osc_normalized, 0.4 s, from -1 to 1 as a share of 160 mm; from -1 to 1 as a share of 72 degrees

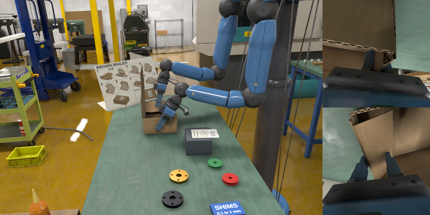R 496 -117 72, 26 17 -95, 1 98 18, 44. L 503 114 40, 54 0 -84, 1 100 1, 13. Base. Camera 521 1251 616, -3 -92 -38, -100 5 -4

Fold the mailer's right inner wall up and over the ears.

[0.005, -0.026, -0.200, -0.131, -0.072, -0.007, 0.29, 0.000, 0.000, 0.000, 0.000, 0.000, 0.000, 0.84, 0.000, 0.000, 0.000]
